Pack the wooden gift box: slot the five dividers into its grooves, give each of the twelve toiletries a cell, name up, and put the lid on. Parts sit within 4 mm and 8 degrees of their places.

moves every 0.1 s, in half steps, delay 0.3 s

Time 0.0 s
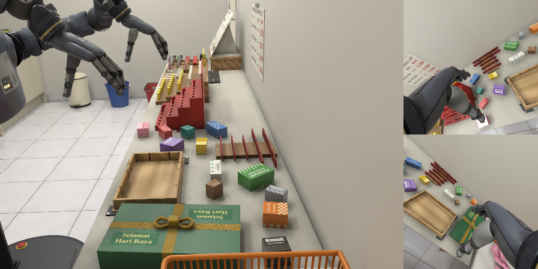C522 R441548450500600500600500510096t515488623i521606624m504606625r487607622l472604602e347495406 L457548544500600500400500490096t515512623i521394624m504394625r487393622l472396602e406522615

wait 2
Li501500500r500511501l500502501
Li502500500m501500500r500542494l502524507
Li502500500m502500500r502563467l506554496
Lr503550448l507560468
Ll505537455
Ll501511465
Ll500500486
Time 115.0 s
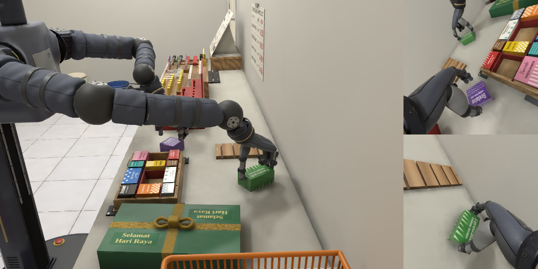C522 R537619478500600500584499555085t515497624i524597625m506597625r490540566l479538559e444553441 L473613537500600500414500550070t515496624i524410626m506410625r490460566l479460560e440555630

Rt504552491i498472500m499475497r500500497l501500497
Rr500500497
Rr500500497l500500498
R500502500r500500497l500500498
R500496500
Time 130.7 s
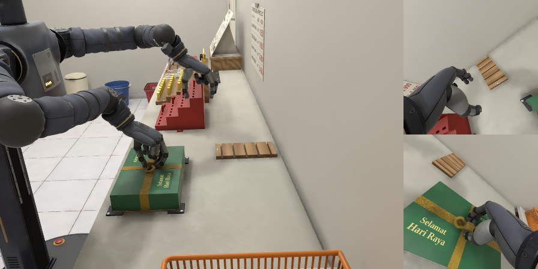C522 R463612484499600501600501498020t515528624i524563625m506563625r490543556l478542551e417550407 L498581546500600500400500502066t515494624i524413625m506413626r490459566l479461560e446542622

R496464501t500496500i500505500m500505500
R492432503t500489500i500512500m500512500r500498504l501498502
R483410506t500482500i500519500m500519500r500499503l501498505e501456497
R474404510t500482500i500519500m500519500r500498507l500499504e504448500
R472416510r500499504l500499503
R474434512l500500503
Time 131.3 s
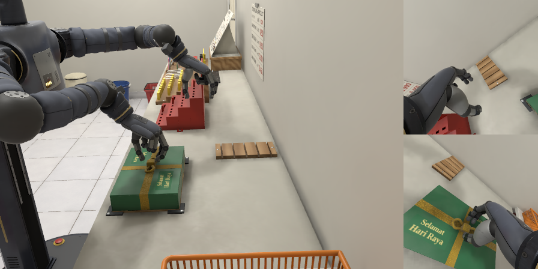C522 R462605484499600501600501498034t515522625i524570625m506571625r490542556l478541551e417547406 L498581546500600500400500502066t515494624i524413625m506413626r490459566l479461560e446542623

R484462508r500500502l500500503
Rr500500502
Rr500500502l501500502
Rr500500502
hold
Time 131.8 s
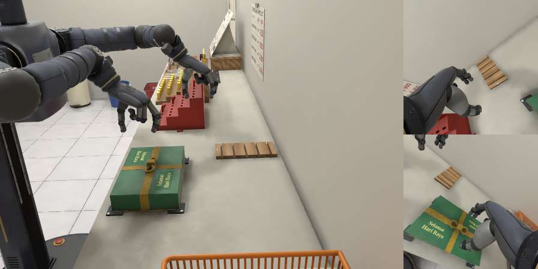C522 R456585487499600501600501498071t515504625i524589625m506590625r490540563l478539557e418537407 L498581546500600500400500502066t515494624i524413625m506413626r490459566l479461560e446542623

Rl500500501
hold
hold
hold
hold
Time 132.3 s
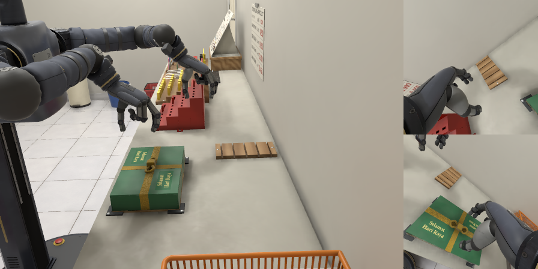C522 R456585487499600501600501498071t515504625i524589625m506590625r490540566l479539559e418537407 L498581546500600500400500502066t515494624i524413625m506413626r490459566l479461560e446542622

hold
hold
hold
hold
hold
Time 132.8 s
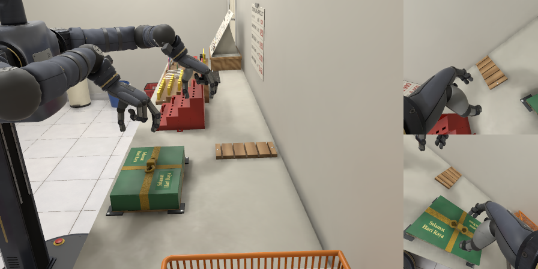C522 R456585487499600501600501498071t515504625i524589625m506590625r490540566l479539560e418537407 L498581546500600500400500502066t515494624i524413625m506413626r490459566l479461560e446542623

done
